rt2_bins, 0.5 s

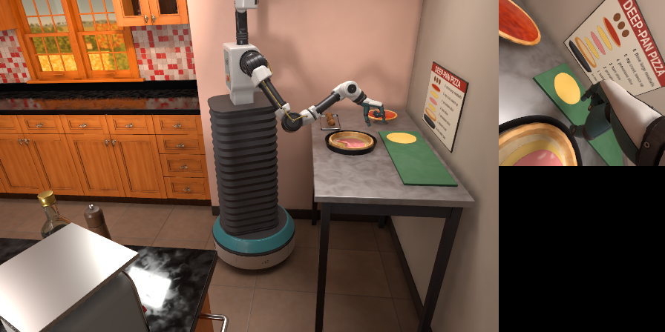R 553 -441 112, 17 -24 -95, 97 -12 21, 37, tips 15 11 124, 15 83 125, 6 43 74, -10 41 66, -21 39 60. Base. Camera -413 -1879 740, 19 87 -46, 97 -24 -5

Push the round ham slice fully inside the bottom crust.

0 52 107 112 80 159 172 154 128 128 128 128 128 128 128 128 128 128 128 128 128 128 128 128 128 128
